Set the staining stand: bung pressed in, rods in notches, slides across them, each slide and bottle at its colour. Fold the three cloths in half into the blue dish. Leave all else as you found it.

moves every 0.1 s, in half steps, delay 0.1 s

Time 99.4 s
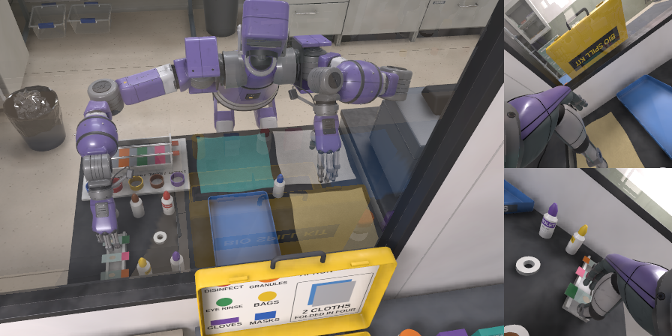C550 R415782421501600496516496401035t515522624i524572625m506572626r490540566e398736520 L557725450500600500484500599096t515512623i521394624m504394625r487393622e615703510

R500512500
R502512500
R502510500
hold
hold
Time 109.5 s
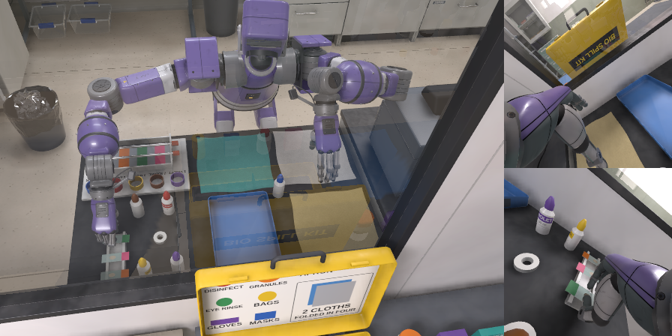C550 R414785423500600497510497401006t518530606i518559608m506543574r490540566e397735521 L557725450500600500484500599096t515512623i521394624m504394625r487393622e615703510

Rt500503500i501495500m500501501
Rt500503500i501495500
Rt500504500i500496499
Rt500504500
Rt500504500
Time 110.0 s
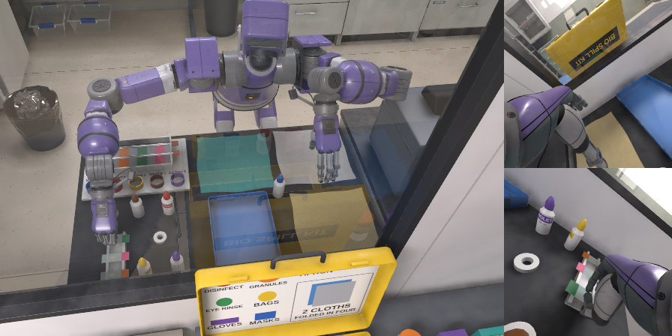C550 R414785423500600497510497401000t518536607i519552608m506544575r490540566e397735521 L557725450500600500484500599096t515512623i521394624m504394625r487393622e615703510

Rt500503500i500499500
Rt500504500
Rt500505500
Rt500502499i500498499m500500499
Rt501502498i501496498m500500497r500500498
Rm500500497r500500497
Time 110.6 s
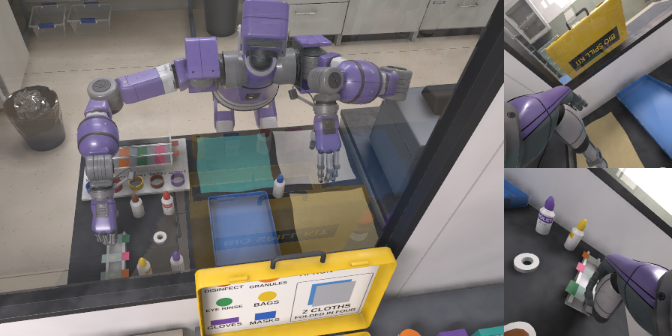C550 R414785423500600497510497401000t517541607i519552608m506544574r490540566e397735521 L557725450500600500484500599096t515512623i521394624m504394625r487393622e615703510

Rt500502498m500500497r500500497
Rm500500497r500500497
Rm500500497r500501498
hold
hold
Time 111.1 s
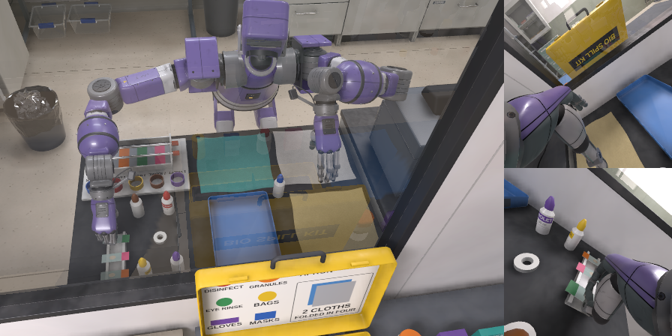C550 R414785423500600497510497401000t517540606i520551608m506544569r490541561e397735521 L557725450500600500484500599096t515512623i521394624m504394625r487393622e615703510

Rt500500499i500500499
Rt500493501i499509500m500500502r500499502
Rt499486502i497519501m500499504r500499504
Rt499483501i497520501m500499504r500499504
Rt500489500i498513500m500500503r500500503
Rt500494500i499504499m500501502
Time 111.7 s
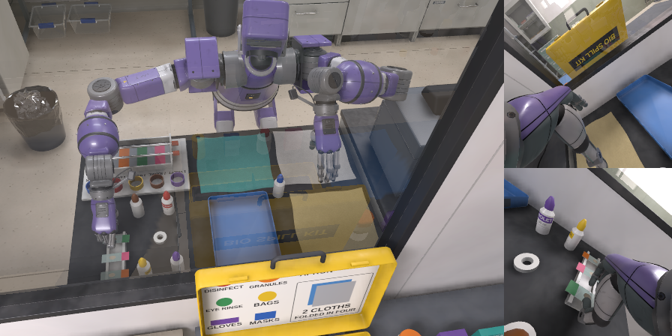C550 R414785423500600497510497401017t516524607i517570608m506543572r490540565e397735521 L557725450500600500484500599096t515512623i521394624m504394625r487393622e615703510

Rt500498499
hold
R500502500
hold
R500502500
R500502500
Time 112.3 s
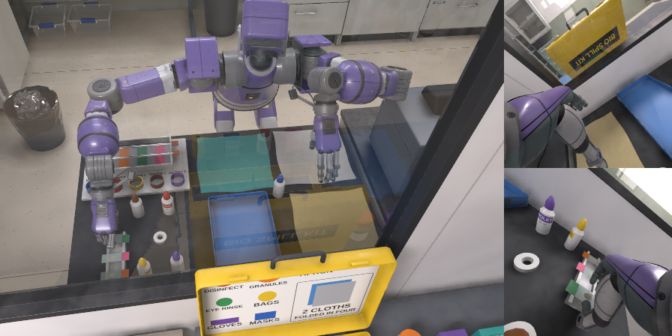C550 R414785423500600497510497401022t517521606i517572607m506544574r490540566e397736521 L557725450500600500484500599096t515512623i521394624m504394625r487393622e615703510

hold
R500504500
R500504500502500500500
hold
hold
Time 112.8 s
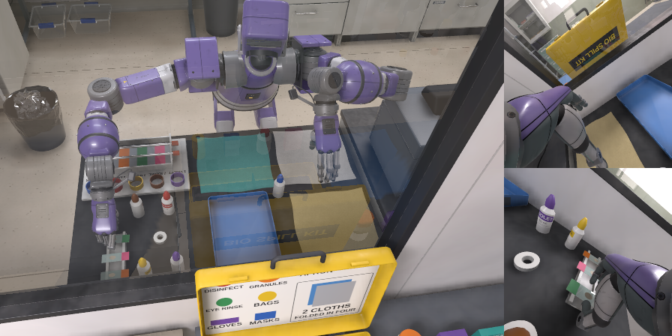C550 R414786423500600498510498400022t517521606i517572607m506544574r490540566e397736521 L557725450500600500484500599096t515512623i521394624m504394625r487393622e615703510

R500502500
hold
hold
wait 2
R500502500
R500504500
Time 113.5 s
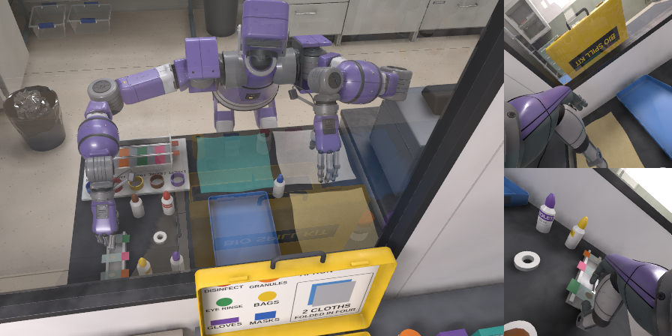C550 R414786423500600498510498400022t517521606i517572607m506544574r490540566e397736521 L557725450500600500484500599096t515512623i521394624m504394625r487393622e615703510

R500506500
R500506500
R500508498
R500508498
R500506500
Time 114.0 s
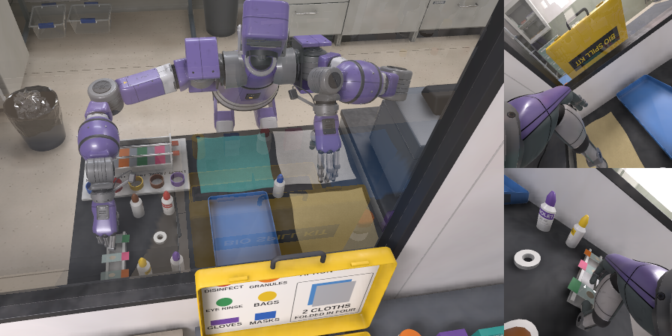C550 R414787423500600498510498400022t517521606i517572607m506544574r490540566e397736521 L557725450500600500484500599096t515512623i521394624m504394625r487393622e615703510

R500504500
hold
hold
hold
Rt501505500i501495500
hold
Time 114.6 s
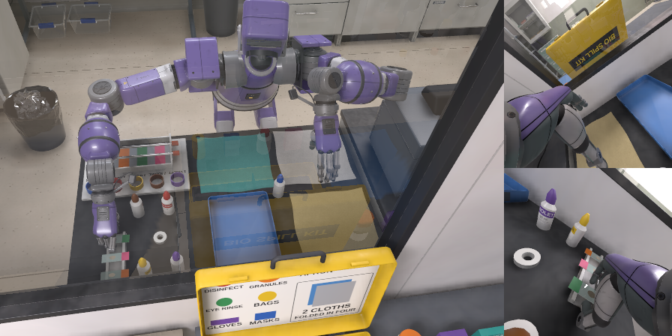C550 R414788422500600498510498400022t517521606i517572607m506544574r490540566e397737520 L557725450500600500484500599096t515512623i521394624m504394625r487393622e615703510

Rt500504500i500495500
Rt500502500i500495500
Ri501495500
Rt500502500i500495500
Rt500503500i500498500
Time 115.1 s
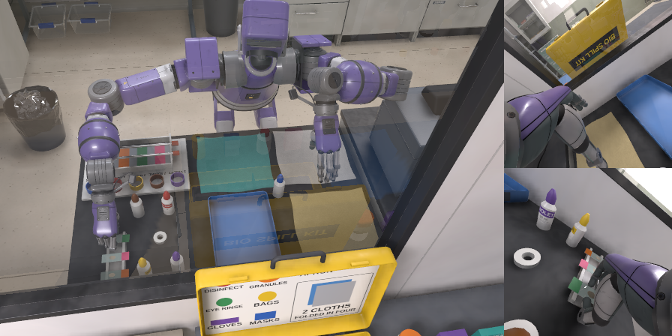C550 R414788422500600498510498400012t517526606i518564608m506544574r490540566e397737520 L557725450500600500484500599096t515512623i521394624m504394625r487393622e615703510

Rt500501499i500499499r500500499
Rt500502499i500497498m500500497r500500497
Rt500501499
Rt501503500i501496499m500500497r500500497
Rm500500497r500500497
hold
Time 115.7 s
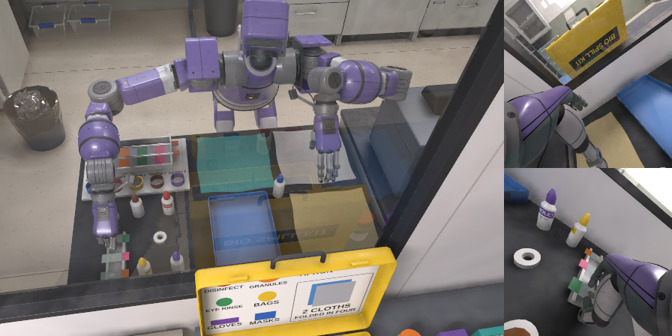C550 R414788422500600498510498400011t517528606i518563608m506544570r490540562e397737520 L557725450500600500484500599096t515512623i521394624m504394625r487393622e615703510

Rt500502499m500500497r500501498
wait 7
R500500500
hold
R500498500
R500496500
hold
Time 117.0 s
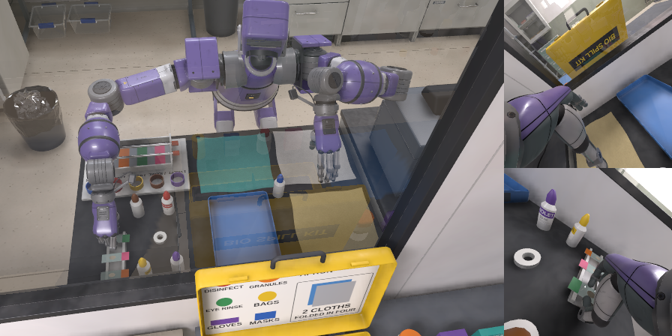C550 R414788423500600498510498400010t518529607i518564608m506544567r490541560e397736520 L557725450500600500484500599096t515512623i521394624m504394625r487393622e615703510

R500496500
R500496500
R500494500
R500494500
R500492500
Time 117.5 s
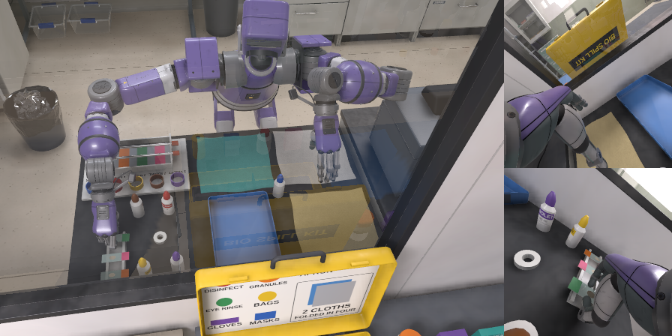C550 R414787423500600498510498400010t518529607i518564608m506544567r490541560e397736521 L557725450500600500484500599096t515512623i521394624m504394625r487393622e615703510

R500492500
R500492500
R500494500
hold
hold
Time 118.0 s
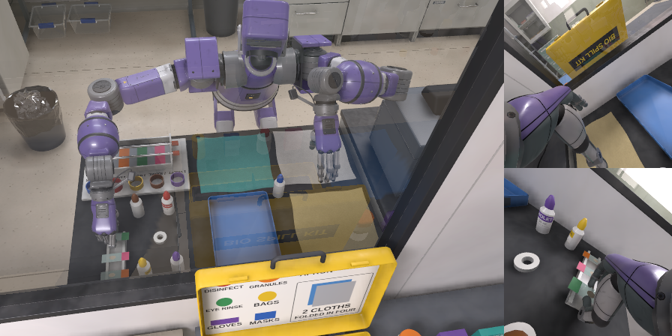C550 R414785423500600498510498400010t518529607i518564608m506544567r490541560e397736521 L557725450500600500484500599096t515512623i521394624m504394625r487393622e615703510

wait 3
R500492500
R500484500
R500474500
R500468500
R500458500
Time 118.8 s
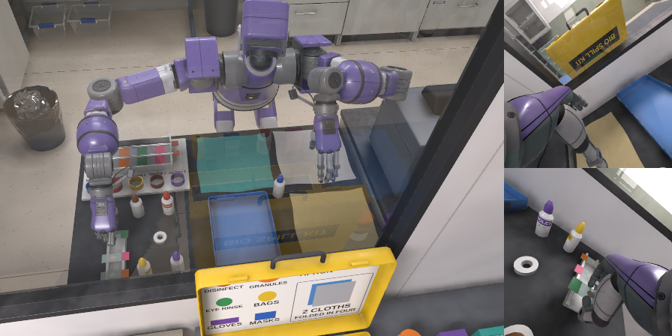C550 R414781423500600498510498400010t518529607i518564608m506544567r490541560e397735521 L557725450500600500484500599096t515512623i521394624m504394625r487393622e615703510

R500450500
R502440500
R502434502
R500442508
R500450512500498500500
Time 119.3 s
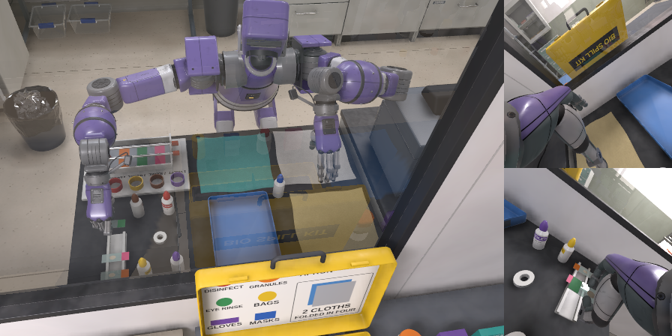C550 R414767423500600498510498400010t518529607i518564608m506544567r490541560e397734520 L557725450500600500484500599096t515512623i521394624m504394625r487393622e615703510

R502460520500490500500
R502470526500480500500
R502482536500474500500
R502490540500472500500
R504496544500472500500
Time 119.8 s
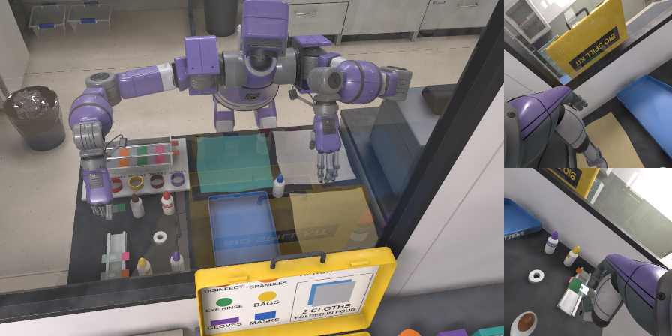C550 R415759430500600498524498403010t518529607i518564608m506544567r490541560e396731523 L557725450500600500484500599096t515512623i521394624m504394625r487393622e615703510

R504498546500470500500
R504500546502470500500
R502500546502470500500
R502500546502472498500
R504498546500472498500
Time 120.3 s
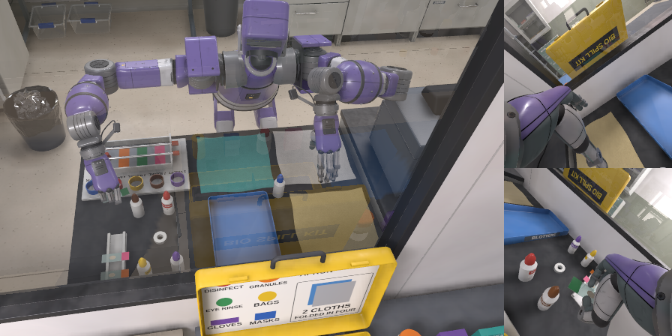C550 R416758441500600498549498413010t518529607i518564608m506544567r490541560e393726533 L557725450500600500484500599096t515512623i521394624m504394625r487393622e615703510

R504498546500472500500
R504500546502472500500
R504500546502472500500e498492522
R502498546500472500500e498496524
R504498544500472500500
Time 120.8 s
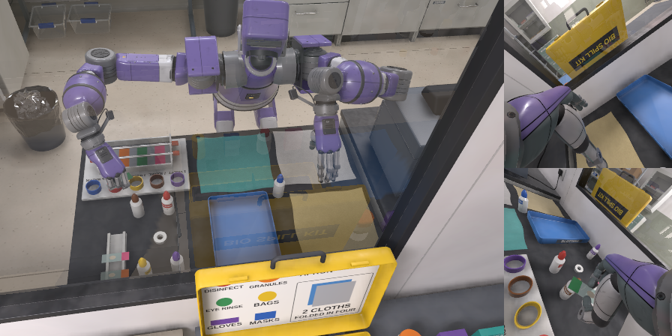C550 R417758453501600498569498427010t518529607i518564608m506544567r490541560e392722541 L557725450500600500484500599096t515512623i521394624m504394625r487393622e615703510

R504500546502470498500
R504500548502470498500
R504502548500472500500
R504502548500472500500
R506504550502472500500
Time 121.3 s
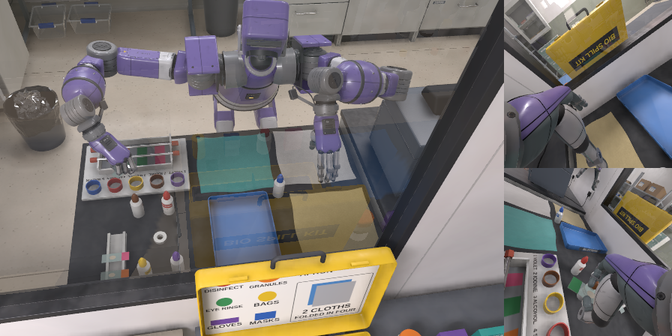C550 R418758466501600498585498448010t518529607i518564608m506544567r490541560e392720548 L557725450500600500484500599096t515512623i521394624m504394625r487393622e615703510

R506506550502472500500
R506506554502472500500
R506506554500472500500
R506506554500472500500
R506508554502470500500
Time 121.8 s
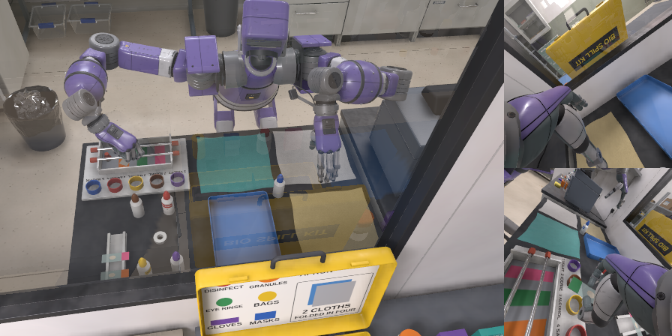C550 R419759480502600498596498471010t518529607i518564608m506544567r490541560e393718555 L557725450500600500484500599096t515512623i521394624m504394625r487393622e615703510

R506506552502472500500
R508508554502472500500
R508508554500472498500
R506508552500472498500
R506512550502472500500
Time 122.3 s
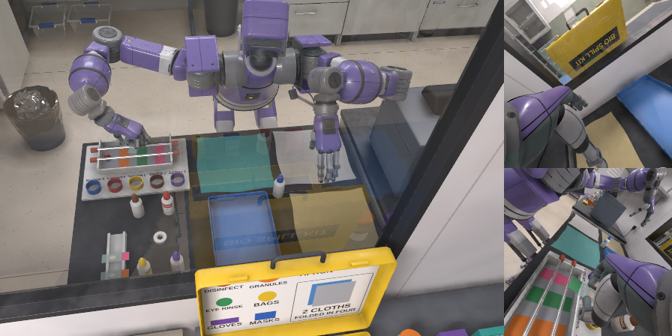C550 R421761493502600499600498496010t518529607i518564608m506544567r490541560e394716563 L557725450500600500484500599096t515512623i521394624m504394625r487393622e615703510

R506520542502476500500
R504532534502480500500
R502540520500488500500
R500546512500492500500
R498544506e498510500
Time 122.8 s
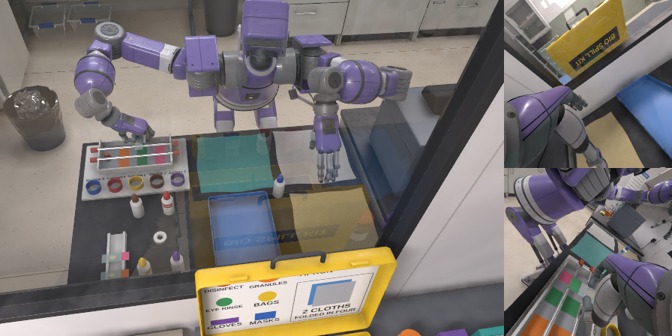C550 R422769502502600500599498513010t518529607i518564608m506544567r490541560e395716567 L557725450500600500484500599096t515512623i521394624m504394625r487393622e615703510

R500538502500498500500
R500528502
R500520502500498500500
R500510500
R500504500
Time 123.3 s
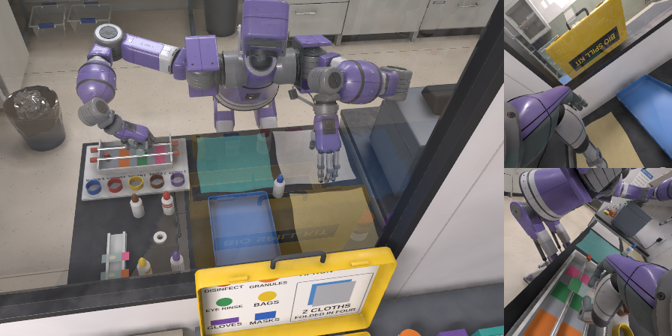C550 R422777503503600500599497516010t518529607i518564608m506544567r490541560e394717567 L557725450500600500484500599096t515512623i521394624m504394625r487393622e615703510

hold
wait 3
R500502500
R500504500
R500506500500500502500
R500506498
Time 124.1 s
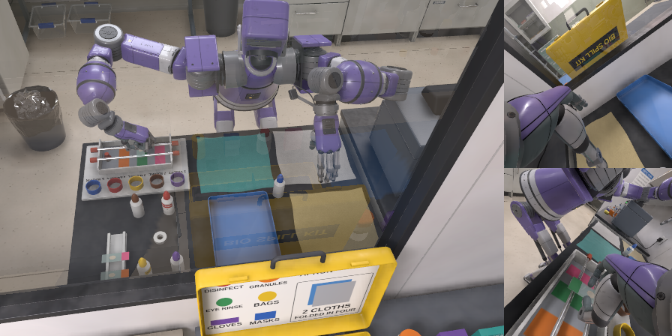C550 R422777503502600500599498516010t518529607i518564608m506544567r490541560e394717567 L557725450500600500484500599096t515512623i521394624m504394625r487393622e615703510

R500506498
R498506500
R498506500
R500506500
hold
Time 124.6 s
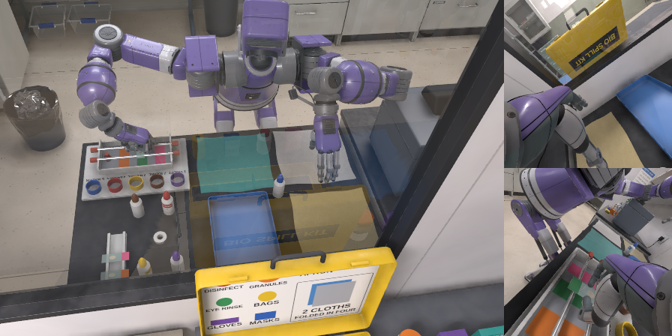C550 R421779503502600500599498516010t518529607i518564608m506544567r490541560e394717566 L557725450500600500484500599096t515512623i521394624m504394625r487393622e615703510

R500504500
hold
R500502500
hold
hold
hold
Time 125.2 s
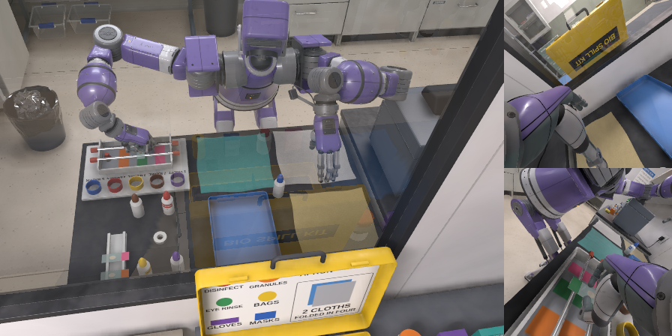C550 R422780503502600500599498516010t518529607i518564608m506544567r490541560e394717566 L557725450500600500484500599096t515512623i521394624m504394625r487393622e615703510

hold
Rt500501500i500498499
Rt500501500i500499500
Rt500499500i500501500
Rt500498500i500502500
Rt500497500i500503500
Rt500496500i500503500
Rt499495500i499506500m500500503r500499502
Rm500500505r500499504
Rm500500505r500499505
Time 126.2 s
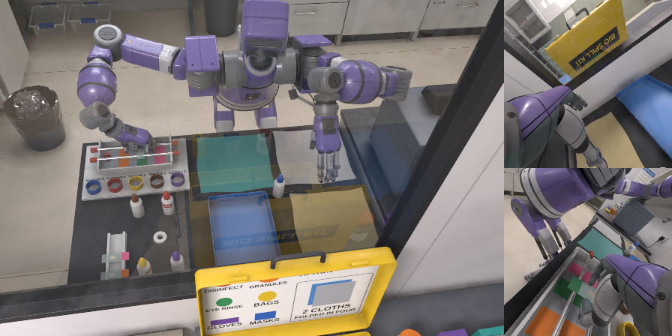C550 R422780503502600500599498516019t517523607i517570608m506544569r490541561e394717566 L557725450500600500484500599096t515512623i521394624m504394625r487393622e615703510

Rm500500504
Rr500500502
Ri500500499
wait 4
R500496500
R500492500
R500488500
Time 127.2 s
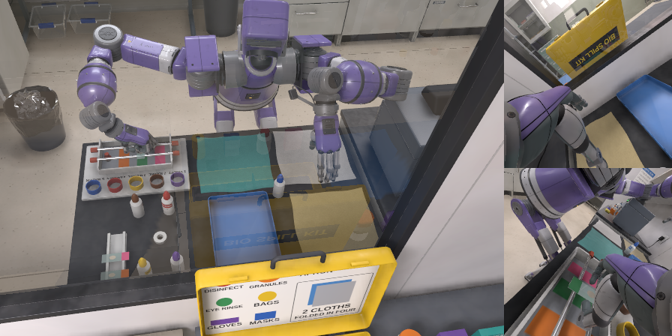C550 R422780503502600500599498516021t517522607i517571607m506544574r490540566e394717566 L557725450500600500484500599096t515512623i521394624m504394625r487393622e615703510

R500486500
R500488500
R500490500
hold
hold
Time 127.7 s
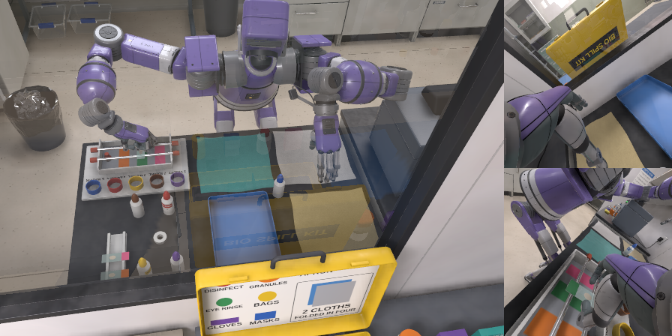C550 R422776503502600500599498516021t517522607i517571607m506544574r490540566e394717567 L557725450500600500484500599096t515512623i521394624m504394625r487393622e615703510

hold
R500492500
R500482500
R500472498
R500464498
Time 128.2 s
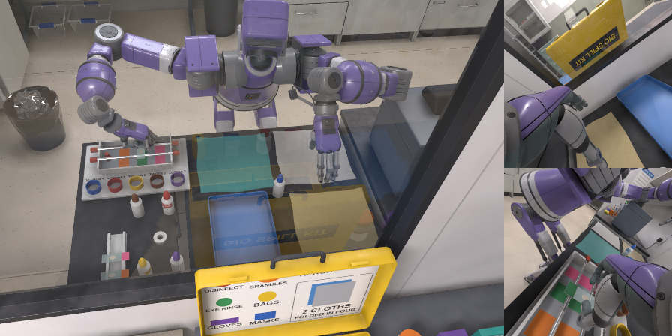C550 R422774503502600500599498516021t517522607i517571607m506544574r490540566e395717567 L557725450500600500484500599096t515512623i521394624m504394625r487393622e615703510

R500454496
R500448492
R500452482502506500500
R498460472502514500500
R496474458500524500500
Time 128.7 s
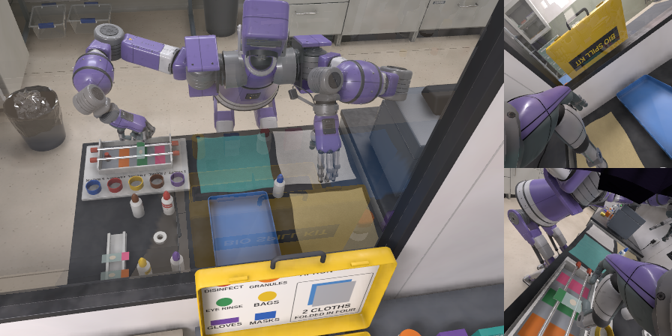C550 R422762500501600501599498513021t517522607i517571607m506544574r490540566e394716566 L557725450500600500484500599096t515512623i521394624m504394625r487393622e615703510

R494486448500530498500
R494494442500532498500
R494496440500532500500
R496498442498532500500
R496498440498534500500
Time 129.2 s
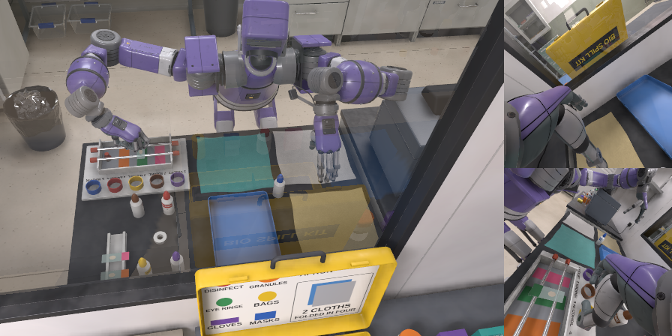C550 R420759486502600501599498486021t517522607i517571607m506544574r490540566e393717559 L557725450500600500484500599096t515512623i521394624m504394625r487393622e615703510

R494496440498534500500
R494496440500532500500
R494496442498532498500
R494498440498534498500
R494498438498534500500
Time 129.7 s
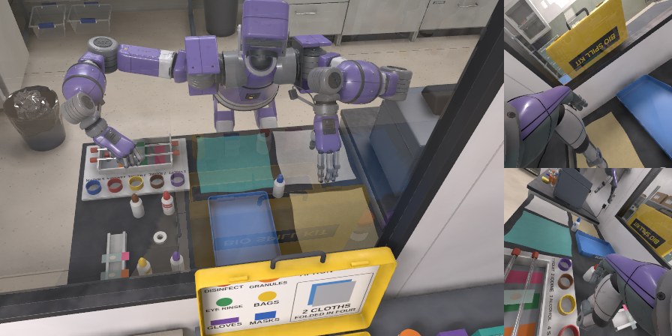C550 R419758471503600499591497458021t517522607i517571607m506544574r490540566e392718551 L557725450500600500484500599096t515512623i521394624m504394625r487393622e615703510

R496498436500532500500
R496500434500532500500
R496500432498532500500
R496500426498534500500
R496502426498532500500
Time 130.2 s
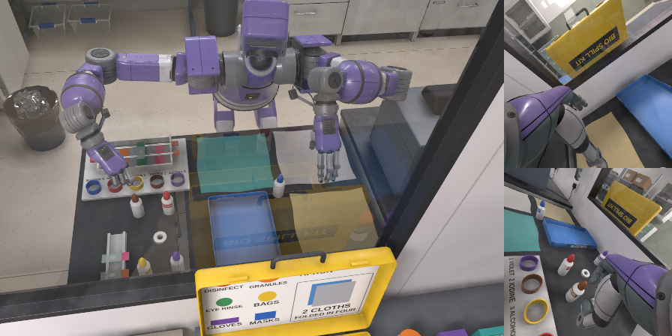C550 R418758454503600499574497433021t517522607i517571607m506544574r490540566e392722541 L557725450500600500484500599096t515512623i521394624m504394625r487393622e615703510

R498502424498532502500
R498502424498532502500
R498502422498534500500
R496502422498534500500
R496500424498532502500e520518440
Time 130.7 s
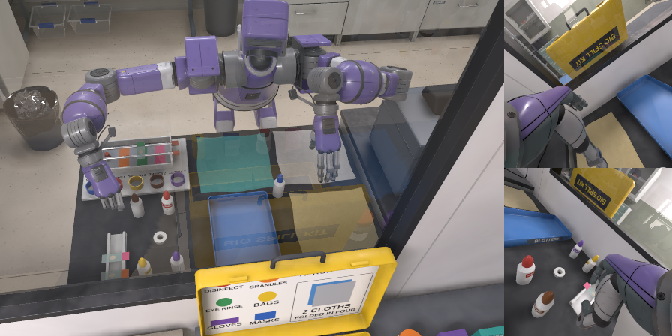C550 R417758434503600497552496414021t517522607i517571607m506544574r490540566e395729527 L557725450500600500484500599096t515512623i521394624m504394625r487393622e615703510

R498502424500532502500e526516438
R498504428498532502500
R498514432498532502500
R496524444498526502500
R498538454500520502500
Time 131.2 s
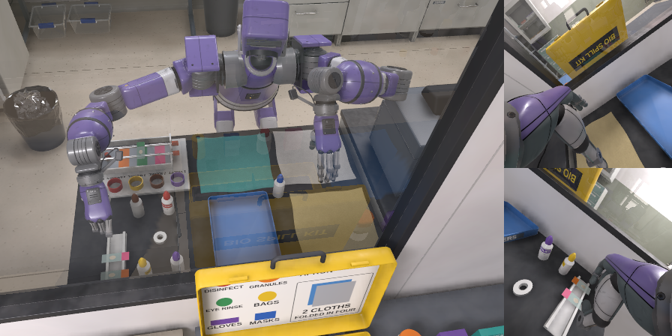C550 R417760415502600496526496403021t517522607i517571607m506544574r490540566e402734511 L557725450500600500484500599096t515512623i521394624m504394625r487393622e615703510

R500554470500512502500
R500566480498506500500
R500568488498504500500
R500562492
R502552494
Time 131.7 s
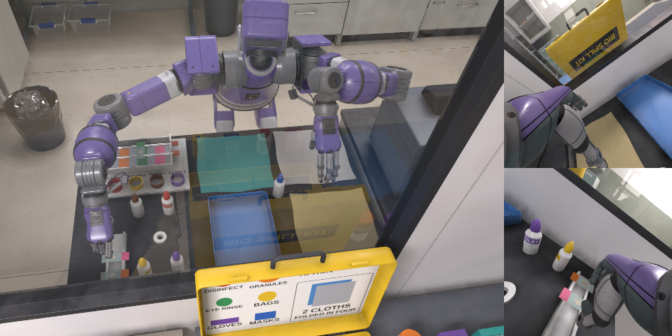C550 R417777408502600496517496402021t517522607i517571607m506544574r490540566e405740507 L557725450500600500484500599096t515512623i521394624m504394625r487393622e615703510

R500544496500502500500
R500532498
R500524498
R500512498
hold
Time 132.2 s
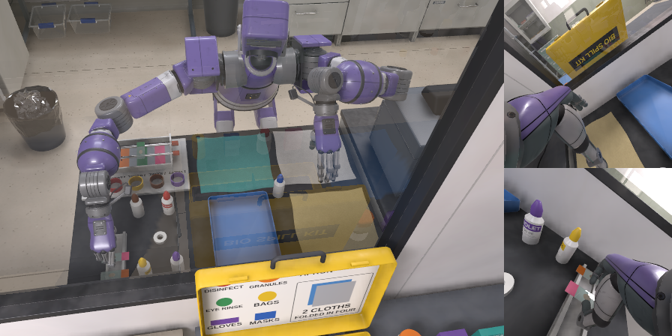C550 R417784408502600496516496401021t517522607i517571607m506544574r490540566e405742507 L557725450500600500484500599096t515512623i521394624m504394625r487393622e615703510

hold
R500502500
R500504500
R500506500500500502500
R502508500
R502510500
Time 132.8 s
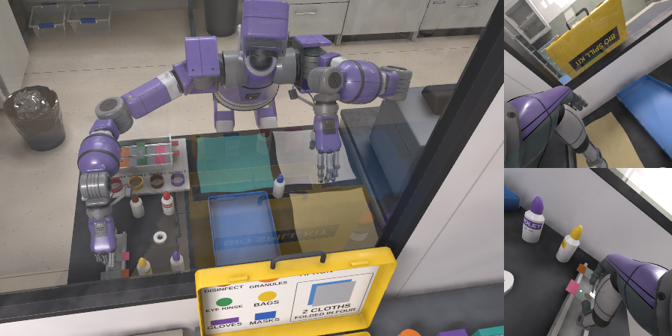C550 R417785408501600496516496401021t517522607i517571607m506544574r490540566e405743507 L557725450500600500484500599096t515512623i521394624m504394625r487393622e615703510

R502510500
R500510500
R500508500500502500500
R500508500
hold
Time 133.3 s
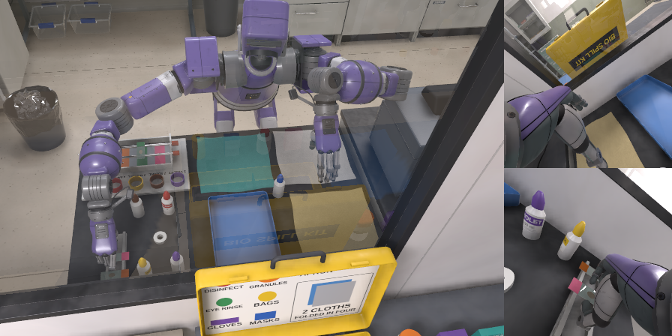C550 R417788408501600496516496401021t517522607i517571607m506544574r490540566e405743507 L557725450500600500484500599096t515512623i521394624m504394625r487393622e615703510

hold
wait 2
Rt500505499i500495500
hold
Rt501504500i501495500
Rt501502500i501495500
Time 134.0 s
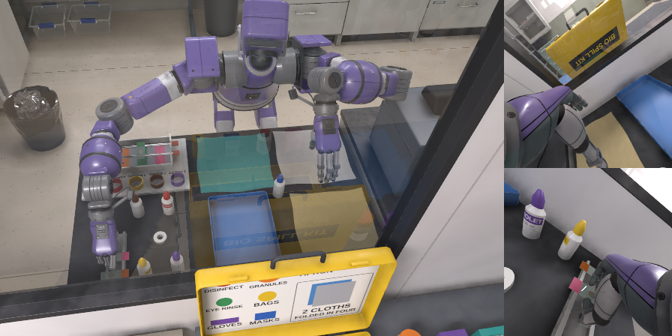C550 R417788408501600496515496401014t517526606i517567607m506544574r490540566e405744507 L557725450500600500484500599096t515512623i521394624m504394625r487393622e615703510

Ri501495500
R500502500t500502500i500495500
Rt500499500i500499500
Rt500502499i500498498m500500498r500500498
R500502500500500502500m500500497r500500497
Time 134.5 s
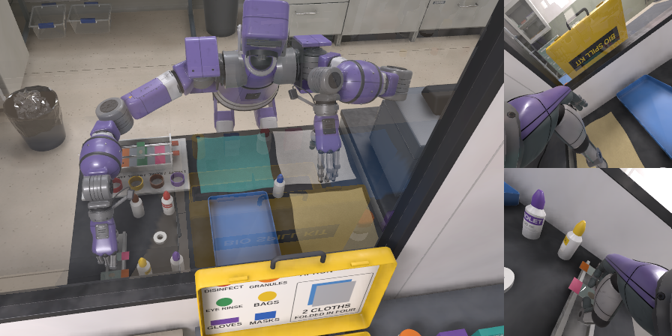C550 R417788408501600496515496401012t517527606i518563608m506544574r490540566e405744507 L557725450500600500484500599096t515512623i521394624m504394625r487393622e615703510

Rt500503499i501496498m500500497r500500497
Rm500500497r500500497
Ri501495499m500500497r500500497
Rm500500497r500501498
hold
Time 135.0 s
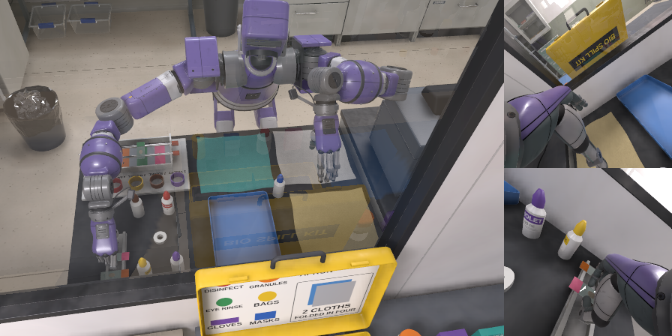C550 R417788408500600496515496401011t518528606i518564608m507544569r490540561e405744507 L557725450500600500484500599096t515512623i521394624m504394625r487393622e615703510

Rm500500498r500501499
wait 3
R500500500
R500498500
hold
R500496500
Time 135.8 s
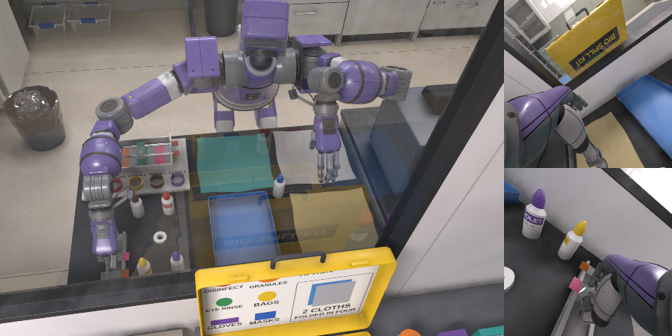C550 R417788408500600496515496401011t518528606i518564609m507544566r490542559e405744507 L557725450500600500484500599096t515512623i521394624m504394625r487393622e615703510

Re498492502
R500494500
R500492500
R500494500
R500492500
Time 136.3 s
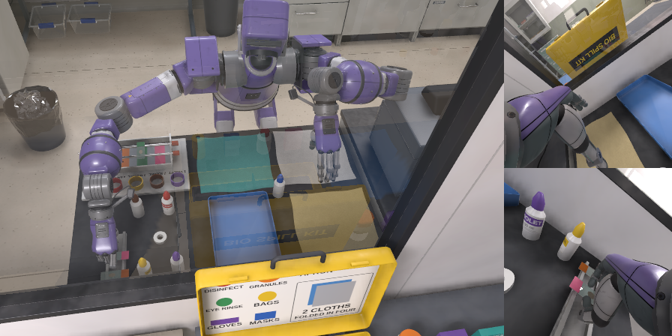C550 R417787408500600496515496401011t518528606i518564609m507544566r490542559e405742507 L557725450500600500484500599096t515512623i521394624m504394625r487393622e615703510

R500492500
R500492500
hold
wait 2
R500502500
R500504500
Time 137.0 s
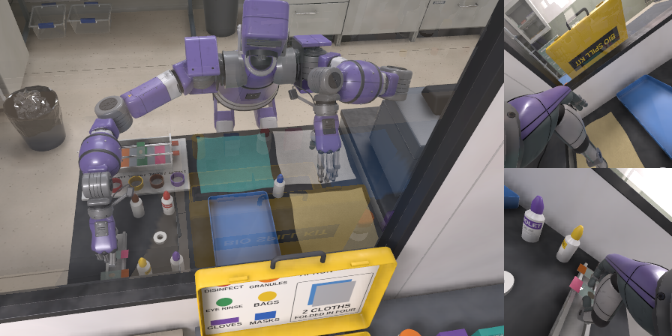C550 R417785408500600496515496401011t518528606i518564609m507544566r490542559e405742507 L557725450500600500484500599096t515512623i521394624m504394625r487393622e615703510

R500506500502498498500
R500508500
R500510500502498500500
R500510500502498500500t499501500i501495497
R500508500502498500500
